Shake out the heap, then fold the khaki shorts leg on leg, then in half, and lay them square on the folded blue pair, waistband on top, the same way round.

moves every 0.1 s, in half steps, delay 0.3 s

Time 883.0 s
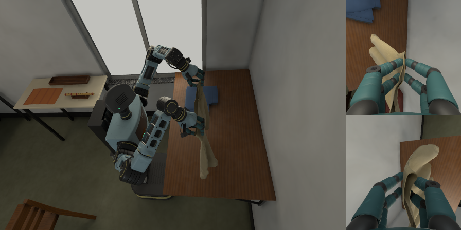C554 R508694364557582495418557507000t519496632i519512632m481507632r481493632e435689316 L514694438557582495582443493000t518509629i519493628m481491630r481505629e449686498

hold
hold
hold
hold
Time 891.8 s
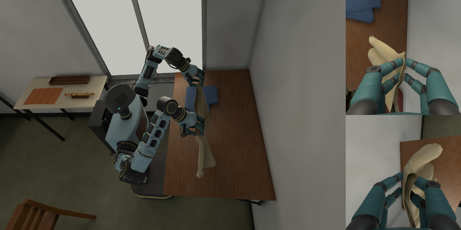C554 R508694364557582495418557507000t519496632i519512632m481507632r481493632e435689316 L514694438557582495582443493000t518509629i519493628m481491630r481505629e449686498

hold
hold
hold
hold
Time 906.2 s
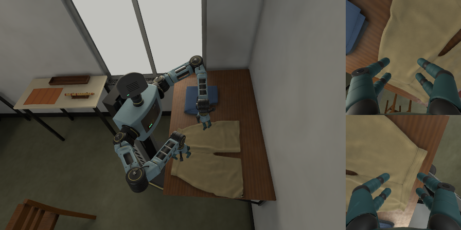C554 R477792377499600500400499490054t518465631i519535631m481535631r481465631e428722319 L518792432500600500544500410055t518536631i519465631m481465631r481535631e514721507

hold
hold
hold
R498500508500496500500 L504500508500502500500
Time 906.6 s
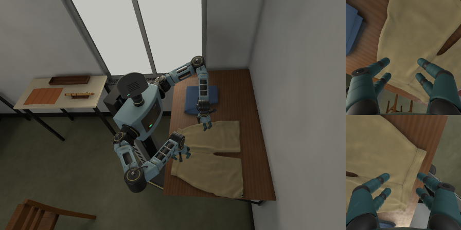C554 R476792376500600500400500490054t518465631i519535631m481535631r481465631e428722319 L517791431500600500543500410055t518536631i519465631m481465631r481535631e515721507

R498500516500490500500 L508498512500504500500t500499500
R498500528500482500500 L518498520500508500500
R498500538500474500500r500501500 L528500528500510500500i500502500m500502500r500498500
R498500552500466500500 L540502538500514500500i500501500m500500499r500500499
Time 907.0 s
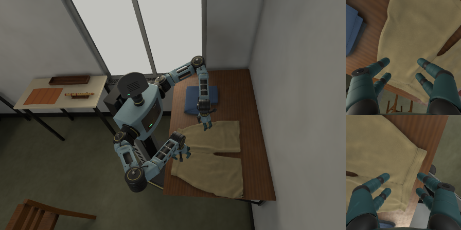C554 R476792377500600500401500489054t518465631i519535631m481535631r481465631e429722320 L518792432500600500543500410055t518536631i519465631m481465631r481535631e514722507

R498502562500460500500t500501500i500498500m500498500r500502500 L548502544500516500500t500499500i500502500m500502500r500498500
R498504568500456500500i500499500m500499500r500501500 L552502546500518500500i500500499m500499500r500501500
R498508572500454500500i500498500m500498500r500502500 L556504546500518498500i500500499m500499500r500500501
R498510572502454498500i500500499m500499500r500500499 L558506544500518498500i500499500m500499500r500501500
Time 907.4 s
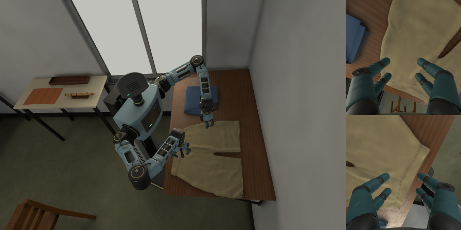C554 R476792385499600500404499472054t518465631i519535631m481535631r481465631e434722323 L524792437499600500536500407053t518535632i519466631m481466631r481534631e513723512

R497510574502454498500t500501500i500498500m500498500r500502500 L560506542500518498500i500500501m500501500r500499500
R497512574502454500500i500501500m500500501r500499500 L560506538500520498500m500501500
R497512576502452500500i500499500m500498500r500501500 L562508534500520500500t500499500i500502500m500502500r500498500
R495514576502452500500i500501500m500501500r500499500 L564510530502520500500i500501500m500501500r500499500
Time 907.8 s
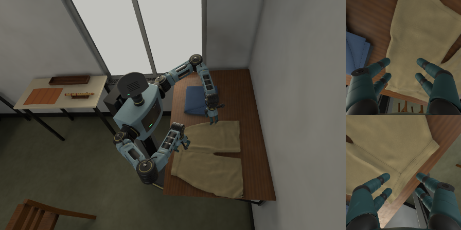C554 R476793396500600499414500449051t518466631i519534631m481534631r481467631e443723329 L534793445500600499527499404053t518534632i519465631m481465631r481535631e511726517

R497516576502454498500i500499500m500500499r500501500 L564510528502518498500i500502500m500502500r500498500
R495518576500454498500r500500501 L564510524500518498500i500501500m500501500r500500499e506498488
R495518576500454500500r500500501 L566512520500518498500m500500499e508500484
R495520578500454500500r500499500e542508564 L568514516500518498500m500499500
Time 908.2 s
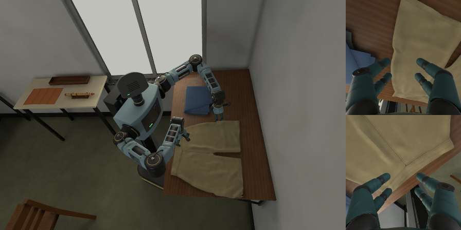C554 R476796408499600500430499428051t518466631i519534631m481533631r481467631e452724338 L544794450499600500516500401051t518534632i519467631m481467631r481533631e511727518

R495524578502454500500r500500499 L568518512500518498500
R495532580502456498500 L570528510500516498500r500500501
R495542580502456498500 L570542508500514498500
R495554582502456498500 L574558509500514498500
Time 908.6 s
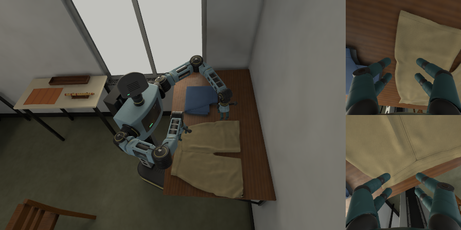C554 R476799421499600499451499413050t518466631i519533631m481533631r481466631e459726349 L555797453499600500506500400051t518534632i519467631m481467631r481533630e512728515

R495562582502458500500 L574570507500514498500
R495564574502462500500 L568574504500512498500
R496558566502466498500 L560570502500510496500
R496548550502474498500 L546556502500508496500
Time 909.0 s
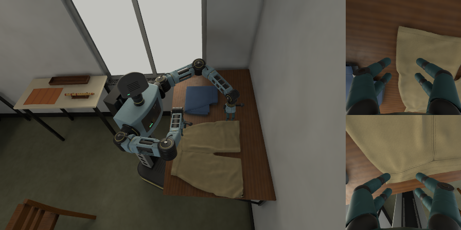C554 R476807434499600499473499404050t518466631i519533631m481533631r481467631e465731362 L567805455499600500498500400051t518534632i519467631m481466631r481533631e516731508

R496536538502480498500 L534542502
R496522524 L520526500
hold
hold
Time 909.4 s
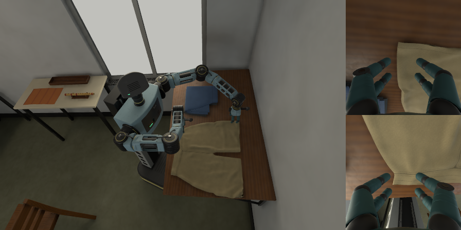C554 R476815443499600499490499401050t518466631i519533631m481533631r481467631e467736372 L576815455499600500493500400051t518534632i519467631m481466631r481533631e518737500

hold
hold
hold
hold
L496496498
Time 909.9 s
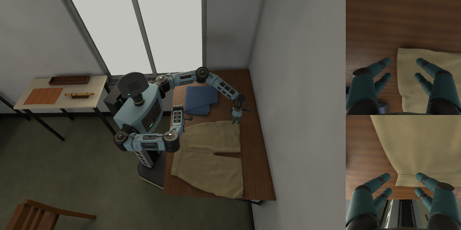C554 R476817445500600500492500400050t518466631i519533631m481533631r481467631e467737373 L578817455500600500493500400051t518534632i519467631m481466631r481533631e519738499

R498498496
hold
L496498498
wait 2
R498504500 L496502498
R496508500 L496506498
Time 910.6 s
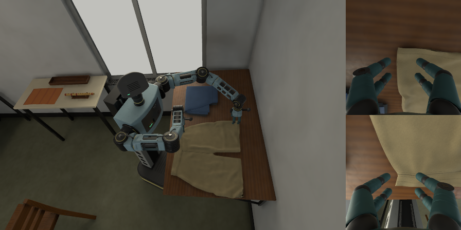C554 R476817445500600500492500400050t518466631i519533631m481533631r481467631e467737373 L578817455500600500493500400051t518534632i519467631m481466631r481533631e519738499

R496514500 L496512498
R496520500 L498516498
R498526500 L498524496
R496530500 L496528496
R496532500 L496532496
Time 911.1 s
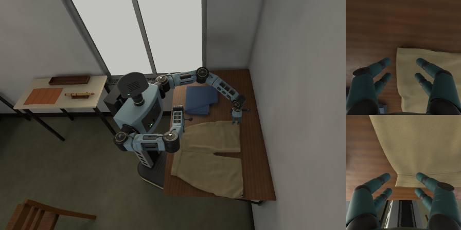C554 R476818445500600500492500400050t518466631i519533631m481533631r481467631e467738373 L577818455500600500493500400051t518534632i519467631m481466631r481533631e519739498

R496534500 L496532496
R498530500 L496530496
R498526500e498526500 L496526496
R498520498e498528498 L496520498
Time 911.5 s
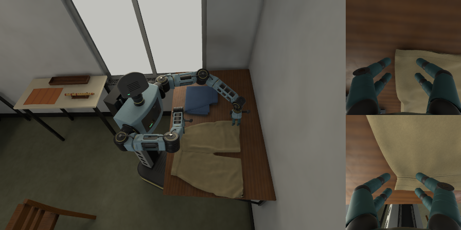C554 R475823445500600500492500400050t518466631i519533631m481533631r481467631e467741374 L577823454500600500493500400051t518534632i519467631m481466631r481533631e519742496

R496516498e496534492 L498514498
Re498520498
hold
R498504500i500501500m500500501
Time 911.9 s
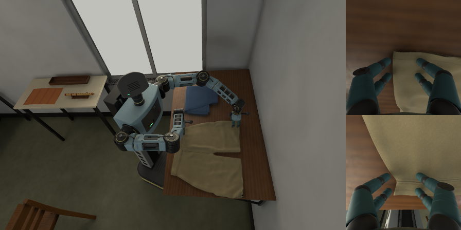C554 R475827445500600500492500400050t518466631i519533631m481533631r481467631e467745374 L577827454500600500493500400050t518534632i519467631m481466631r481533631e519744495

Lt501500500r500501500
R498502500
L498504500
Rt500503500i500495500m500495500r500505500 Lt500497499i500504499m500504499r500496499
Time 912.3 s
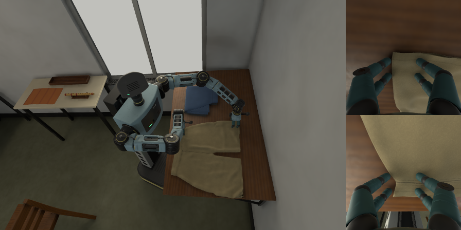C554 R475828445500600500492500400050t518466631i519533631m481533631r481467631e467746374 L577828454500600499493499400050t518533631i519467631m481466631r481533631e519744495

Rt500510498i500484497m500484497r500516497 Lt500491499i500513498m500513498r500487498
Rt500503500i500496500m500495500r500504500 Lt500486497i500521495m500521495r500479495
Rt500509499i500487498m500486498r500512498 Lt500486497i500520495m500520495r500479495
Rt500514497i500481494m500480494r500518495 Lt500489498i500514496m500514497r500484496
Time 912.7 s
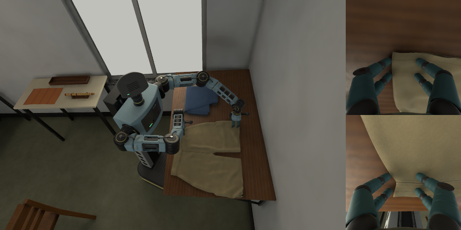C554 R475828445500600499492499400042t518470630i519529631m481530631r481472630e467746374 L578828453500600499492499400043t519530631i519471631m481470630r481530630e519744495

Rt500512498i500484496m500483496r500516496 Lt500495500i500505499m500505500r500494499
Ri500492498m500491498r500508498 Lt500499502i500499502m500499502r500500502
Rt500501501i500500501m500499501r500501501 Li500497503m500497502r500502502
Ri500503502m500502502r500497502 L496500500i500496502m500496502r500503502
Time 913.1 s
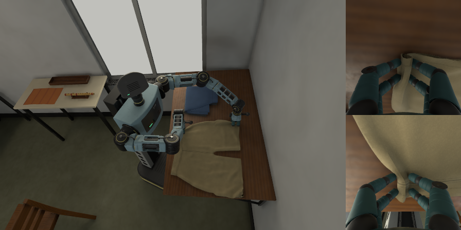C554 R475828445500600500492500400011t518483628i519511627m481513627r481488627e467746374 L578828454500600500493500400009t519515628i519490626m481489627r481511627e519744495

Rt500499501i500504502m500502502r500497502 Lt500501501i500497502m500497502
Rt500497501i500505502m500504502r500496502 Lt500503502i500496502m500496502r500504502
Rt500494501i500509502m500508502r500492502 Lt500506502i500493502m500494502r500508502
Rt500493501i500510502m500510502r500490502 Lt500509501i500491501m500492501r500510502
Rt500495501i500509502m500510502 Lt500509501r500510502
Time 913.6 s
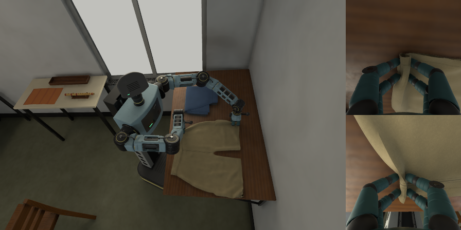C554 R475828445500600500492500400011t518484629i519512628m481513628r481487628e467746374 L578828454500600500493500400013t519515629i519486629m481485629r481513629e519744495

Ri500507502m500509502 Lt500508501r500509501
Ri500506501m500508502 Lt500506501r500508501
Ri500505501m500507502 Lt500505501r500507501
Ri500502501m500504501 Lt500502501r500503501
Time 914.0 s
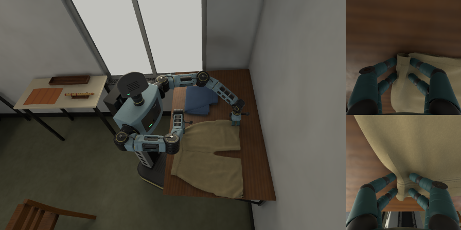C554 R475828445500600500492500400028t518477631i519521630m481520630r481477631e467746374 L577828454500600500493500400028t519522630i519477631m481477631r481520630e519744495

Rt500505499i500491498m500493499r500509498 Lt500494499i500510497m500510497r500491498
Rt500511497i500482495m500483495r500518495 Lt500486496i500521492m500521492r500479493
Rt500515495i500476491m500477491r500523491 Lt500481493i500529488m500529488r500471488
Ri500484494m500483494r500516494 Lt500486496i500520492m500520492r500479492
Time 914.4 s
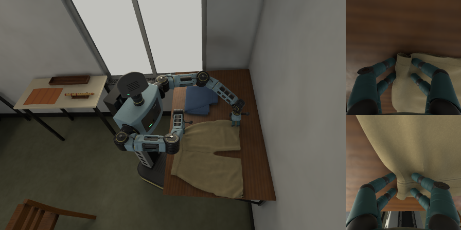C554 R475828445500600500492500400031t518477631i519524631m481523631r481476631e467746374 L577828454500600500493500400031t519524630i519476631m481477631r481524630e519744495

Rt500504500i500495499m500494499r500505499 Lt500495499i500506499m500508498r500491497
Rt500500502i500501502m500497501r500502501 Lt500497501i500502501m500505500r500493499
Ri500503502m500499501r500500501 Lt500498501i500500502m500503501r500496500
Rt500504499i500497499m500493498r500506498 Lt500494498i500506498m500509497r500490496
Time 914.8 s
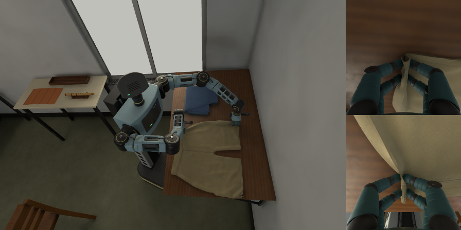C554 R475828445500600500492500400001t518489627i519506625m481510627r481491627e466746374 L578828453500600500492500400001t519512627i519495625m481492626r481509627e519744495

Rt500504499i500496499r500507498 Lt500494498i500507498m500509497r500490496
Rt500509496i500487494m500485493r500515493 Lt500488495i500516492m500517491r500481491
Rt500516492i500477487m500475485r500525485 Lt500482491i500523486m500525484r500473484
Rt500518490i500475485m500472483r500527483 Li500524485m500526484r500472483
Rr500527483 Lt500481491
Rt500519490 Lm500526483
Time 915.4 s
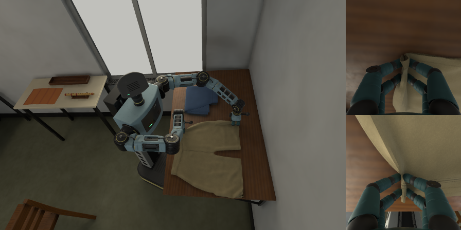C554 R475828445500600500492500400000t518490629i519505627m481509628r481492628e467746374 L577828454500600500493500400000t519511629i519495627m481493628r481509628e519744495

Lt500481490
Lr500472483
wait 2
R498500500 L496498502
R498496498 L496492500
R498490498 L496482500
R498486496 L496472498
R496480496i500476484 L496462494m500527483r500472482
R496476494 L494454490
R496474492 L494448486
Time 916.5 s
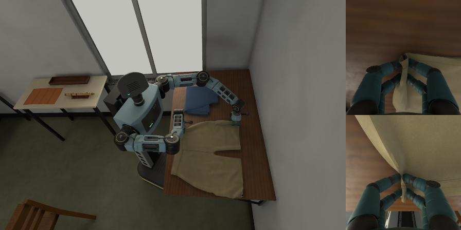C554 R476827445500600500492500400000t518490629i519505627m481509628r481492628e467745374 L577827454500600500493500400000t519511629i519495627m481493628r481509629e519743496

R498474492 L492444484
R496474490 L492442482
R496474490 L490442478e500470492
R496474488 L490440474
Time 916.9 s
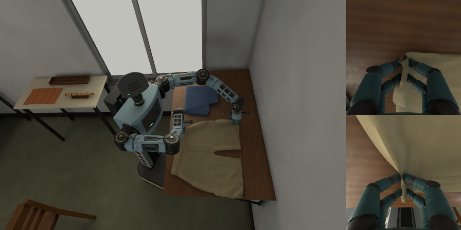C554 R475824444500600500492500400000t518490629i519505627m481508628r481492628e467743372 L577820452500600500493500400000t519511629i519495627m481493628r481509629e519739497

R496474488 L488438468
R496474486 L488438462
R496474486 L486438456
R496476486 L486436450
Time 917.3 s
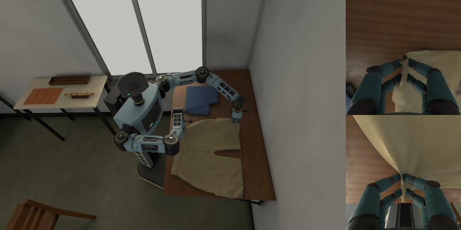C554 R475820442500600500492500400000t518490629i519505627m481508628r481492628e466741370 L576811449500600500493500400000t519511629i519495627m481493628r481509629e519734496

R496476484 L484434446
R496476482 L484432442
R496476482 L484432438
R496478482 L484438440
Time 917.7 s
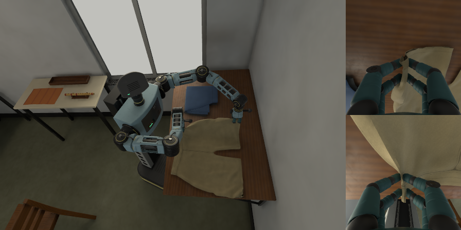C554 R475816440500600500492500400000t518490629i519505627m481508628r481492628e466738367 L574801442500600500493500400000t519511629i519495627m481493628r481509629e519730493

R496482486 L484446446
R496486488 L488456456
R498490490 L490464466
L492478478
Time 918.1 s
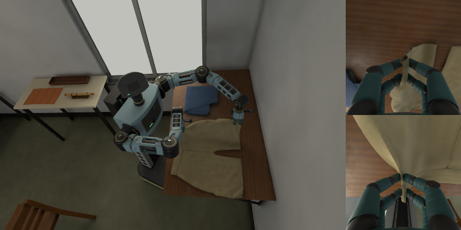C554 R475812437500600500492500400000t518490629i519505627m481508628r481492628e465736364 L572791432500600500493500400000t519511629i519495627m481493628r481509629e519727487

hold
hold
R496498500
hold
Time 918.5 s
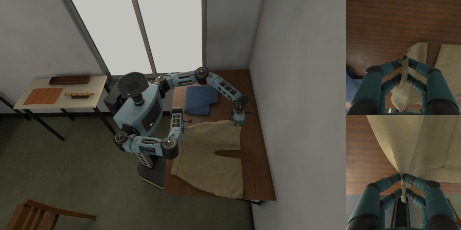C554 R475811436500600500492500400000t518490629i519505627m481508628r481492628e465736363 L571786427500600500493500400000t519511629i519495627m481493628r481509629e519725483

hold
hold
hold
hold
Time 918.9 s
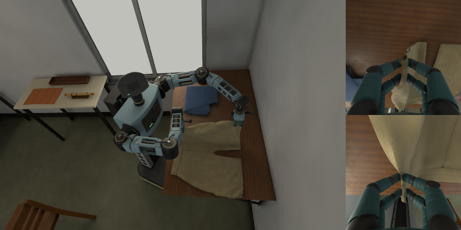C554 R475810436500600500492500400000t518490629i519505627m481508628r481492628e465736363 L571786427500600500493500400000t519511629i519495627m481493628r481509629e519725483

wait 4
B501497499
B505488495
B510474489
B515462484
B519452480
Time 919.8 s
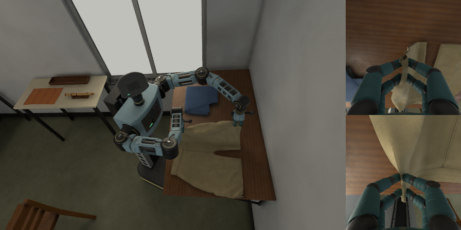C554 R475810436500600500492500400000t518490629i519505627m481508628r481492628e465736363 L571786427500600500493500400000t519511629i519495627m481493628r481509629e519725483

B521445478
B522442477
B522444477
B520448478
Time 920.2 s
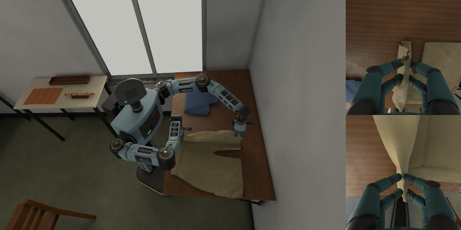C554 R472810413500600500487500401000t518490629i519505627m481508628r481492628e458736336 L568786398500600500487500401000t519511629i519495627m481493628r481509629e519725453

B517456482
B513467486
B508480491
hold
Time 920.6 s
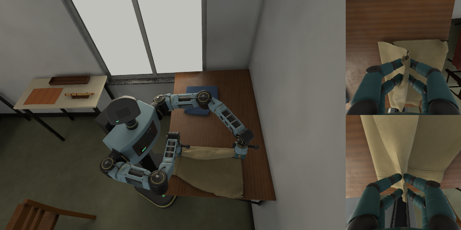C554 R468811384500600500480500402000t518490629i519505627m481508628r481492628e449736311 L562786363500600500481500402000t519511629i519495627m481493628r481509629e517725423

hold
hold
hold
L496498494500502500500
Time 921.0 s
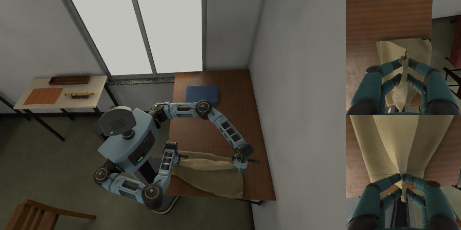C554 R465810375500600500478500402000t518490629i519505627m481508628r481492628e446736305 L560785352500600500479501402000t519511629i519495627m481493628r481509629e516725416

hold
hold
hold
hold
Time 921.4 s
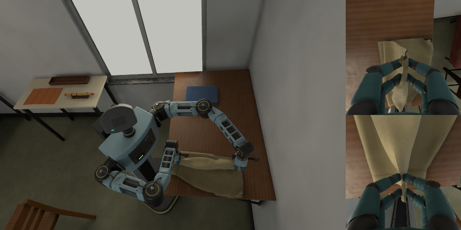C554 R466811376500600500478500402000t518490629i519505627m481508628r481492628e446736305 L560786353500600500478500402000t519511629i519495627m481493628r481509629e516725416

hold
hold
hold
hold
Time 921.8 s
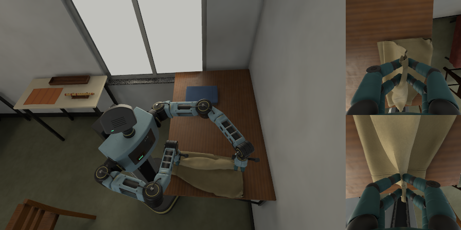C554 R466810376500600500478500402000t518490629i519505627m481508628r481492628e446736305 L560786353500600500478500402000t519511629i519495627m481493628r481509629e516725416

R496502498502500500500 L496506498500500496500
R496504494506500498500 L494516496502500492500
R494508490510500498500 L494528492504500488500
R494510486514500496500 L494538486504500482500
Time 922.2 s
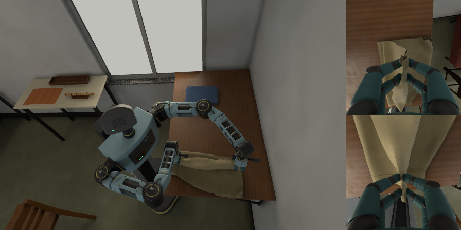C554 R466810376500600500478500402000t518490629i519505627m481508628r481492628e446736305 L560786353500600500478500402000t519511629i519495627m481493628r481509629e516725416

R492514482518500496500 L492550480504502478500
R492518480522500494500 L490558476506502472500
R492520478524500494500 L490562472506502470500
R492520478524500494500 L488562468506500468500
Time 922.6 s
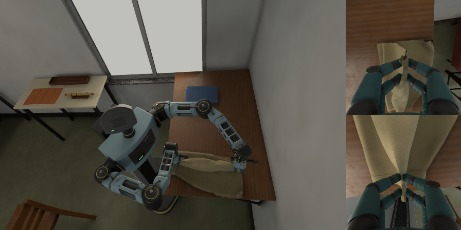C554 R465812374501600505478506403000t518490629i519505627m481508628r481492628e444737300 L560790352507600502478503402000t519511629i519495627m481493628r481509629e517727416

R492520478524500494500 L488562464506500468500
R492520480524500494500 L490560462506500468500
R494520480524500496500 L488556458508502470500
R494520480524500496500 L488552458508502474500
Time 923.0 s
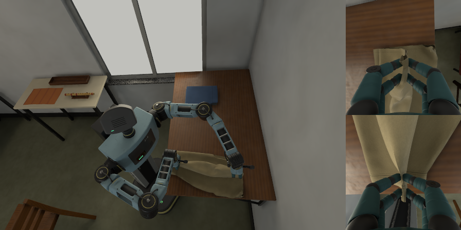C554 R465815371504598518479519404000t518490629i519505627m481508628r481492628e439741291 L559800347523597505479510403000t519511629i519495627m481493628r481509629e516729411

R494522480524498494500 L490550454510504476500
R492522482526498494500 L490548450510502478500
R494520482526498494500 L490546446510504478500
R494520484524500494500 L488544442510502480500
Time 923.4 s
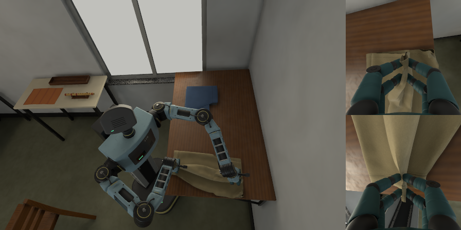C554 R464818368506595531479532407000t518490629i519505627m481508628r481491628e432745283 L559810341538592510481518404000t519511629i519495627m481493628r481509629e513733402

R494518484522500494500m500473483r500528482 L490538444508504482500
R494516488518500494500 L490532450508502484500
R496512490514500496500 L492522462506502486500
R496510494512500496500 L492516470
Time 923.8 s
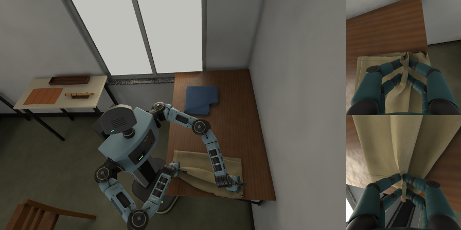C554 R464822366509589544481545413000t518490629i519505627m481508628r481491628e424750277 L558817332547587515482526405000t519511629i519495627m481493628r481509629e507741389

R498506498
L498504492500502496500
hold
hold
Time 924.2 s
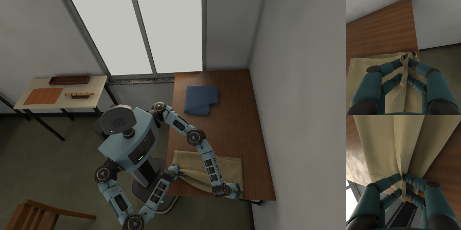C554 R463824364511585551483552416000t518490629i519505627m481508628r481491629e420752274 L557821326553583517483531406000t519511629i519495627m481493628r481509629e500747381

hold
hold
hold
hold
